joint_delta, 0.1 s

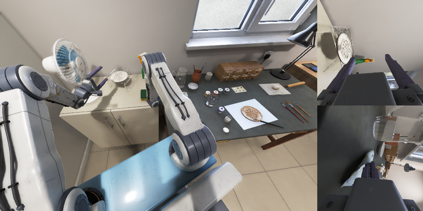R joints 6 69 108 -103 67 86, 685 -444 800, 14 -92 -38, 7 -37 93, 2. L joints -2 56 94 132 69 -69, 917 -2 1009, 70 -71 0, 0 0 100, 80. Torso joints 693. Camera 226 -36 1428, 55 -30 -78, -48 -88 0

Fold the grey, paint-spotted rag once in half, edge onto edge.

R504480507509475340498
